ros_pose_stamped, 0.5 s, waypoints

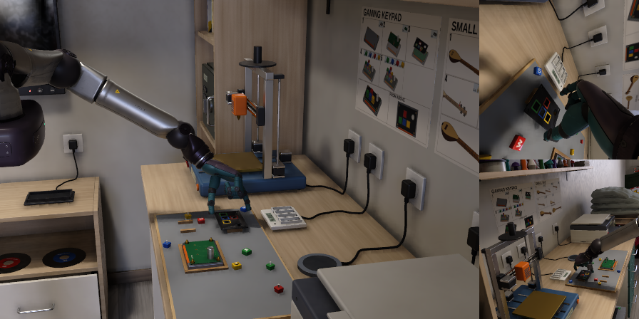R 597 183 839, 2 -49 -87, 100 1 1, 59, tips 15 -4 125, 15 97 126, 6 43 74, -10 41 66, -21 40 59. Base. Camera 312 -1215 1441, 21 93 -31, 98 -22 0
pose: {position: {x: 0.5973, y: 0.1827, z: 0.8391}, orientation: {x: 0.683, y: 0.685, z: -0.173, w: 0.183}}
gripper: {position: 0.0595}
thumb: {thumb_x: 0.0153, thumb_y: -0.0040, thumb_z: 0.1246}
index: {index_x: 0.0153, index_y: 0.0974, index_z: 0.1256}
middle: {middle_x: 0.0061, middle_y: 0.0435, middle_z: 0.0740}
ring: {ring_x: -0.0102, ring_y: 0.0406, ring_z: 0.0663}
little: {little_x: -0.0213, little_y: 0.0396, little_z: 0.0592}
base: {forward: 0.0000, left: 0.0000, turn_left: 0.000}

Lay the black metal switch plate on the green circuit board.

pose: {position: {x: 0.5973, y: 0.1808, z: 0.8091}, orientation: {x: 0.683, y: 0.685, z: -0.175, w: 0.184}}
gripper: {position: 0.0594}
thumb: {thumb_x: 0.0153, thumb_y: -0.0039, thumb_z: 0.1247}
index: {index_x: 0.0153, index_y: 0.0976, index_z: 0.1256}
middle: {middle_x: 0.0063, middle_y: 0.0435, middle_z: 0.0739}
ring: {ring_x: -0.0102, ring_y: 0.0406, ring_z: 0.0665}
little: {little_x: -0.0217, little_y: 0.0396, little_z: 0.0584}
base: {forward: 0.0001, left: 0.0001, turn_left: 0.000}
